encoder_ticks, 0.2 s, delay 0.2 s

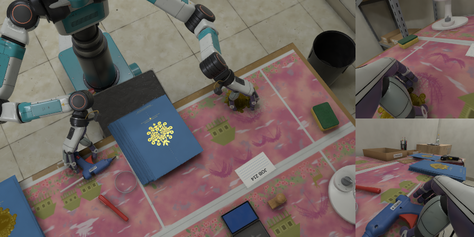R joints 71 49 -66 124 10 -110 136, 608 -240 21, 63 4 -78, 27 -95 17, 64, tips 15 9 121, 21 89 122, 4 86 123, -13 89 119, -27 87 105. L joints 58 40 -27 96 13 -93 86, 701 360 18, 38 -10 -92, -45 -89 -9, 49, tips 15 -15 122, 21 -80 123, 4 -80 123, -12 -80 119, -28 -82 106. Torso joints 175. Camera 1123 -155 1365, -34 19 -92, 49 87 0
2853,2602,1293,3455,2163,797,3594,64,15,9,121,21,89,122,4,86,123,-13,89,119,-27,87,105,2707,2503,1743,3143,2196,992,3024,49,15,-15,122,21,-80,123,4,-80,123,-12,-80,119,-28,-82,106,175

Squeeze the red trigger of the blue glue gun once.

2853,2602,1293,3455,2163,798,3594,81,13,-5,121,20,92,122,4,92,122,-13,94,119,-28,93,103,2594,2583,1805,3312,2241,933,3063,50,15,-15,122,21,-80,123,4,-80,123,-13,-79,119,-28,-82,107,174
